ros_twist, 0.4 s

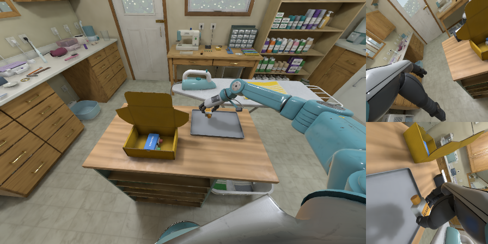R 593 -354 84, 39 -11 -92, 27 96 0, 34, tips 15 21 124, 21 70 125, 4 70 125. L 409 385 287, 0 0 -100, -100 0 0, 96, tips 15 12 123, 21 -106 124, 4 -106 125. Base. Head -20 46. Camera 129 -30 556, 65 -24 -72, -34 -94 0

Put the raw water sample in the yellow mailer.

right_twist: {linear: {x: 0.000, y: 0.000, z: 0.000}, angular: {x: 0.00, y: 0.00, z: 0.00}}
right_gripper: {position: 0.020}
right_thumb: {thumb_x: 0.000, thumb_y: 0.000, thumb_z: 0.000}
right_index: {index_x: 0.000, index_y: 0.000, index_z: 0.000}
right_middle: {middle_x: 0.000, middle_y: 0.000, middle_z: 0.000}
left_twist: {linear: {x: 0.000, y: 0.000, z: 0.000}, angular: {x: 0.00, y: 0.00, z: 0.00}}
left_gripper: {position: 0.096}
left_thumb: {thumb_x: 0.000, thumb_y: 0.000, thumb_z: 0.000}
left_index: {index_x: 0.000, index_y: 0.000, index_z: 0.000}
left_middle: {middle_x: 0.000, middle_y: 0.000, middle_z: 0.000}
cmd_vel: {linear: {x: 0.030, y: 0.237}, angular: {z: -0.455}}
head: {pan: 0.00, tilt: 0.00}
